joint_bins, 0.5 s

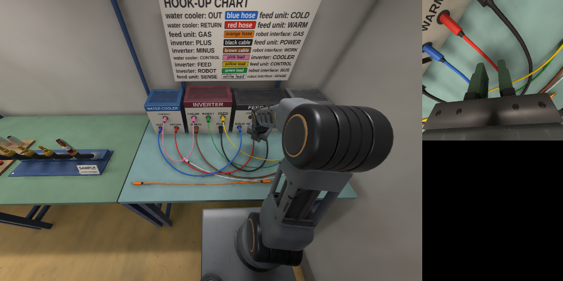R joints 7 11 120 -17 33 43, 480 -81 101, 27 -20 -94, -60 -80 0, 19. Torso joints 405. Base. Camera 17 164 628, 65 -2 -76, -3 -100 0

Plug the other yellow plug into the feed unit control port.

145 116 144 120 141 187 53 128 128 128 128
